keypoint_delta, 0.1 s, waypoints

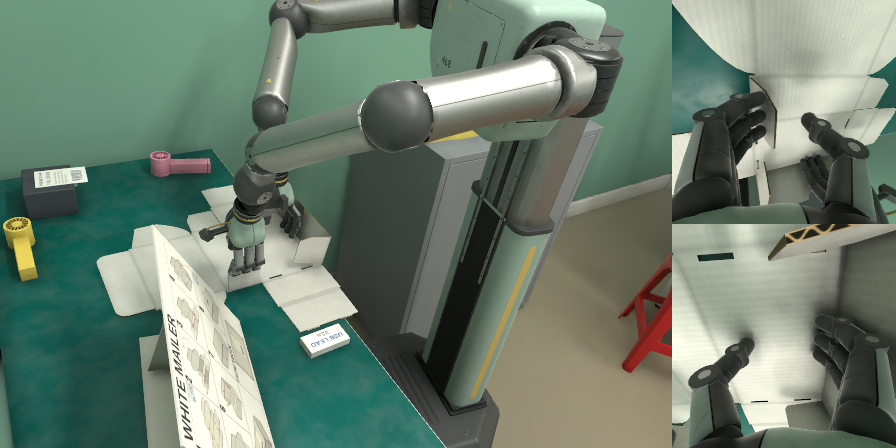R -63 801 1089, 0 100 1, 85 -1 53, 70, tips 0 -45 145, 23 43 146, 0 43 147, -23 43 147. L -124 751 925, -16 95 27, -49 -31 81, 41, tips 0 30 145, 23 -29 147, 0 -29 147, -23 -29 147. Base. Camera 1622, 7 57 82, 99 -12 0

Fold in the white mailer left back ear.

R502504500491498497500502501t500500500m500500500r500500500 L478505534515514474512498478t500500499i500501500m500502498r500501500 B500500500
